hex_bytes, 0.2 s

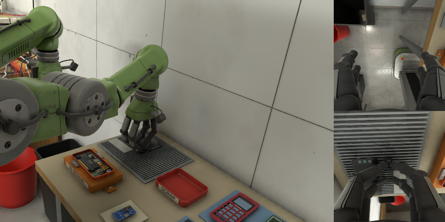R -44 435 741, -8 100 2, -74 -4 -67, 6, tips 18 -11 147, 18 11 147, -18 11 146, -18 -11 146. L -322 379 818, 0 100 0, 68 0 -73, 126, tips 18 74 147, 18 -74 147, -18 -74 147, -18 74 147. Base. Camera 1205, 4 40 92, 99 -10 0

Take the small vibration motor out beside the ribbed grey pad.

81487372480E7FB78DF23800800800800800800800800800800800800800800800800800800000800800800800800800800800800800800800800800800
